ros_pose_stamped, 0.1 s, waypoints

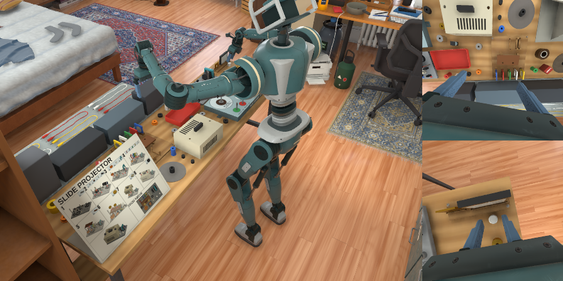R 650 -334 52, 33 9 -94, 26 -96 0, 40. L 391 467 301, 0 0 -100, 1 100 0, 110. Base. Camera -797 1195 1201, 55 -51 -67, -69 -73 -1
right_pose: {position: {x: 0.6500, y: -0.3342, z: 0.0519}, orientation: {x: -0.976, y: -0.131, z: -0.172, w: 0.023}}
right_gripper: {position: 0.0400}
left_pose: {position: {x: 0.3907, y: 0.4668, z: 0.3006}, orientation: {x: -0.005, y: -1.000, z: -0.001, w: 0.001}}
left_gripper: {position: 0.1100}
base: {forward: 0.0000, left: 0.0000, turn_left: 0.000}

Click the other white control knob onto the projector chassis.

right_pose: {position: {x: 0.6500, y: -0.3342, z: 0.0370}, orientation: {x: -0.976, y: -0.131, z: -0.172, w: 0.023}}
left_pose: {position: {x: 0.3904, y: 0.4671, z: 0.3015}, orientation: {x: 0.000, y: -1.000, z: 0.000, w: 0.000}}
base: {forward: -0.0003, left: -0.0002, turn_left: 0.000}
